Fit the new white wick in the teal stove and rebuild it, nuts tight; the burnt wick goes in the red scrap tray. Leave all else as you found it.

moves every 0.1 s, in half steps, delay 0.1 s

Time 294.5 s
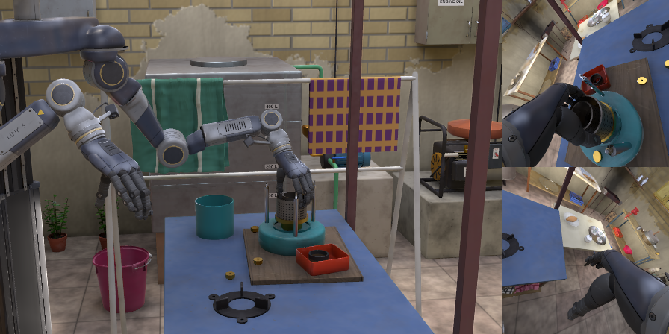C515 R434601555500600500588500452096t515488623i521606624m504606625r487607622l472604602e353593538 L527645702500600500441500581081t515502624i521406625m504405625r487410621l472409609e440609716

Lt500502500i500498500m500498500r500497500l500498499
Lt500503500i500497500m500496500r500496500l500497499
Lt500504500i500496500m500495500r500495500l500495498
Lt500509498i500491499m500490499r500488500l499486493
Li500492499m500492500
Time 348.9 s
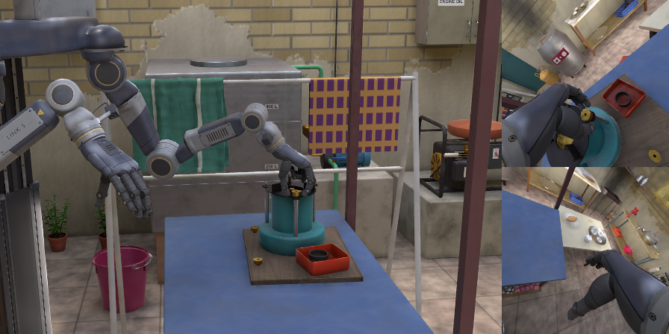C515 R434601555500600500588500452096t515488623i521606624m504606625r487607622l472604602e353593538 L529633682500600499401500486031t515477625i524430625m506430625r490460566l479461559e436615704

L500498500501392502500
L501498502501392502500
L498498501501392502500
L497496499501392502500t500498500m500501500
L497496499500422500500t500494500i500504500m500505500
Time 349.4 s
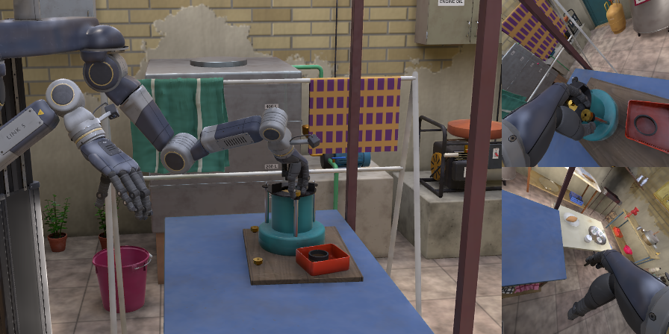C515 R434601555500600500588500452096t515488623i521606624m504606625r487607622l472604602e353593538 L530633683500600500461500408031t515477625i524430625m506430625r490460566l479461559e451606690

L496498500500466500500
Lt500495500i500504500m500505500
L497498502t500495500i500504500m500505500
L498498501500502500500t500500499i500504500m500501500
L500498500500504500500t500500499i500505500
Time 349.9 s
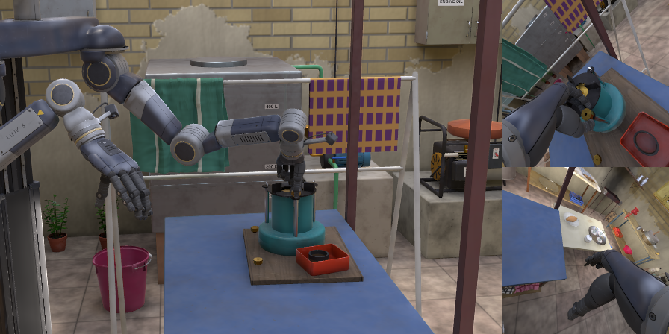C515 R434601555500600500588500452096t515488623i521606624m504606625r487607622l472604602e353593538 L529633683500600500495500400021t515471625i524435625m506435626r490460566l479461559e457599684

L500498500500530500500t500498499i500501500m500502499
L497500499500574500500t500493499m500504499r500500499e461546546
L496500500500600500500t500489498i499503499m500506498r500500497l500499498
L496500500500606500500t501487497i499505498m500507497l501500497
L496500500500608500500r500500497l501499497
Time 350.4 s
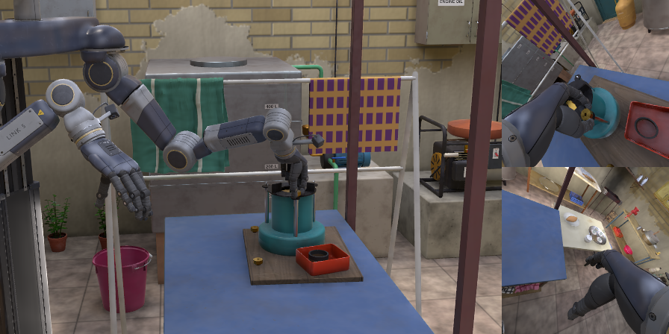C515 R434601555500600500588500452096t515488623i521606624m504606625r487607622l472604602e353593538 L529633682500600500450500413018t516470624i524437625m506436626r490460565l479461559e449607692

L496500500500608500500r500500497l501499498
L498500501499608498500t500489497r500500497l500500498e459520547
L498500501497608499500r500500497l500500498
L497500502498606501500
L498500501500606500500r500499497l500499498
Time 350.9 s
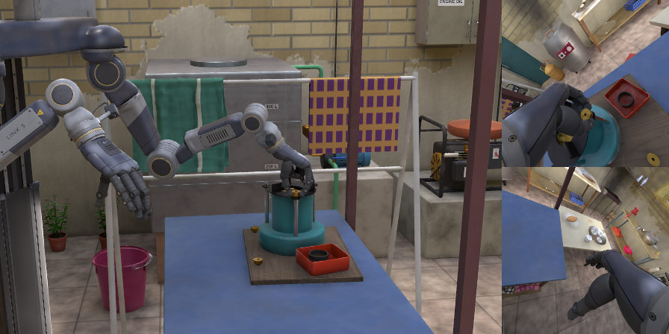C515 R434601555500600500588500452096t515488623i521606624m504606625r487607622l472604602e353593538 L529633682500600500400500498017t516469624i524438625m506436625r491460560l479460555e436615705

L498500501499608498500
L498500501499608498500
L498500501498608501500i500503499r499499498l500499498
L498500501498608501500
L498500501500606500500
